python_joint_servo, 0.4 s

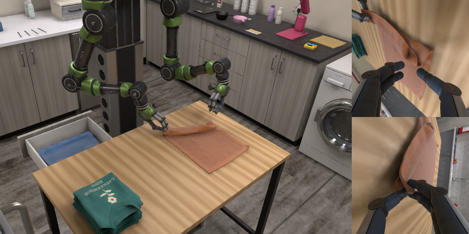R joints -33 -32 130 -1 -82 8, 359 -60 869, 75 36 -56, 52 22 83, 0, tips 0 -6 143, 12 3 146, -12 2 145. L joints 13 -6 125 1 -106 -96, 446 210 921, 24 -61 -75, 6 78 -62, 24, tips 0 21 145, 12 -20 147, -12 -20 147. Torso joints 637. Base. Camera 1386 -947 1851, -61 57 -56, 66 75 5
right.servo_j([-0.570, -0.564, 2.275, -0.011, -1.429, 0.137])
right.gripper.move(0.000)
right.move_thumb(0.000, -0.006, 0.143)
right.move_index(0.012, 0.003, 0.146)
right.move_middle(-0.012, 0.002, 0.145)
left.servo_j([0.226, -0.109, 2.182, 0.016, -1.845, -1.682])
left.gripper.move(0.024)
left.move_thumb(0.000, 0.021, 0.145)
left.move_index(0.012, -0.020, 0.147)
left.move_middle(-0.012, -0.020, 0.147)
torso.move(0.637)
base.move(0.000, 0.000, 0.000)

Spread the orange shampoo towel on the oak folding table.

right.move_thumb(0.000, 0.021, 0.126)
right.move_index(0.012, -0.020, 0.132)
right.move_middle(-0.012, -0.018, 0.133)
left.servo_j([0.247, -0.111, 2.098, 0.073, -1.884, -1.422])
left.move_thumb(0.000, 0.022, 0.146)
